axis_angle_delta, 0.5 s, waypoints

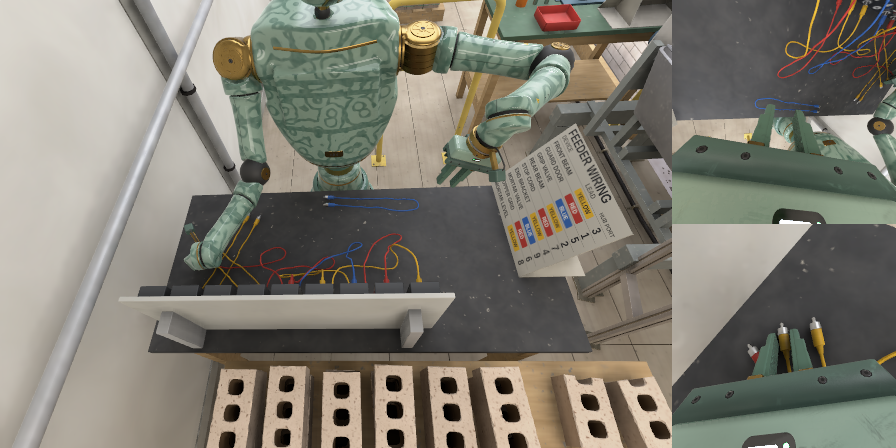R 403 -456 16, -43 -50 -75, -76 65 0, 18. L 372 294 313, -1 -34 -94, -5 -94 34, 26. Base. Camera 874 69 969, -51 -7 -86, -1 100 -7

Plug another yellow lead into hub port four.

right position: 0.0 -0.1 -0.3; rotation: 0.54 -0.84 0.10 0.4; gripper: 0.0
left position: 0.1 -0.1 0.0; rotation: 0.71 0.70 0.00 0.1
